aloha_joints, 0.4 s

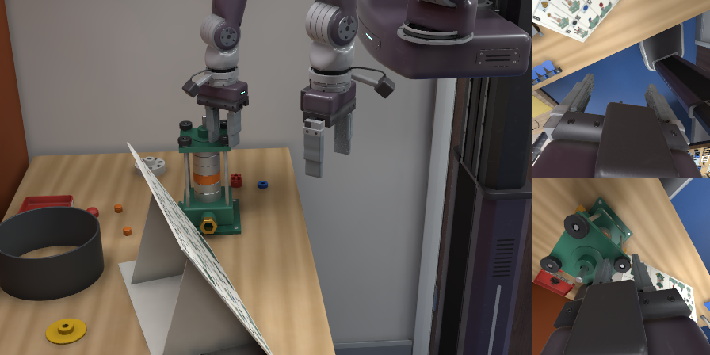R joints -26 50 30 79 0 20 150, 431 -8 215, 0 0 -100, -82 57 0, 38. L joints 35 11 44 117 -2 7 -68, 266 335 318, 0 0 -100, -57 -82 0, 94. Torso joints 945. Base. Camera 458 1505 855, -7 -90 -44, -100 8 -1
[0.612, 0.195, 0.769, 2.048, -0.042, 0.129, -1.179, 1.00, -0.453, 0.878, 0.531, 1.379, 0.003, 0.353, 2.624, 0.41, 0.945, 0.000, 0.000, 0.000]

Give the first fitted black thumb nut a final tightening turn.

[0.613, 0.193, 0.770, 2.051, -0.041, 0.127, -1.181, 1.00, -0.452, 0.819, 0.533, 1.421, 0.003, 0.363, 2.608, 0.41, 0.945, 0.000, 0.000, 0.000]
